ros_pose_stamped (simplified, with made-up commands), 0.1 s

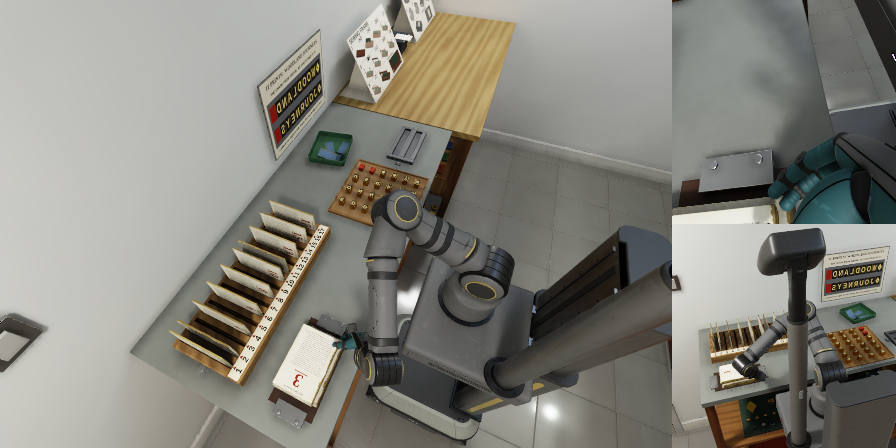R 323 245 53, 78 17 -60, -32 -72 -62, 22, tips 13 22 105, 18 56 105, 4 57 105. Base. Camera 206 451 887, 28 -52 -81, -90 -43 -4
pose: {position: {x: 0.3228, y: 0.2449, z: 0.0525}, orientation: {x: -0.844, y: 0.296, z: -0.381, w: 0.234}}
gripper: {position: 0.0217}
thumb: {thumb_x: 0.0126, thumb_y: 0.0219, thumb_z: 0.1045}
index: {index_x: 0.0178, index_y: 0.0560, index_z: 0.1054}
middle: {middle_x: 0.0037, middle_y: 0.0565, middle_z: 0.1054}
base: {forward: 0.0000, left: 0.0000, turn_left: 0.000}

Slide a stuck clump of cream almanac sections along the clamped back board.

pose: {position: {x: 0.3153, y: 0.2373, z: 0.0548}, orientation: {x: -0.846, y: 0.302, z: -0.369, w: 0.240}}
gripper: {position: 0.0222}
thumb: {thumb_x: 0.0130, thumb_y: 0.0224, thumb_z: 0.1045}
index: {index_x: 0.0179, index_y: 0.0561, index_z: 0.1055}
middle: {middle_x: 0.0037, middle_y: 0.0564, middle_z: 0.1055}
base: {forward: -0.0002, left: -0.0001, turn_left: 0.000}
